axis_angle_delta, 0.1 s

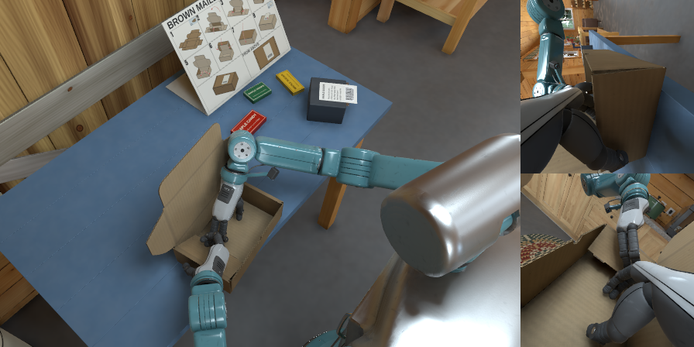R 515 20 838, -13 1 -99, -13 99 2, 55, tips 15 12 124, 21 82 125, 4 82 125. L 512 140 877, 76 1 -65, -7 99 -7, 56, tips 15 -11 124, 21 -82 126, 4 -82 125. Base. Camera 151 387 1823, 35 -45 -82, -77 -64 3

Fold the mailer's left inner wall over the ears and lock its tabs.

right position: -0.1 -0.2 -1.2; rotation: -0.93 0.37 0.03 1.8; gripper: 6.2; thumb: -0.1 0.0 0.0; index: 0.0 0.0 0.0; middle: -0.1 1.2 0.3
left position: 0.5 0.6 -1.1; rotation: 0.55 -0.62 0.56 5.4; gripper: 5.5; thumb: 0.0 0.0 0.0; index: 0.0 0.2 0.0; middle: 0.0 0.0 0.0
base: 0.0 0.0 0.0
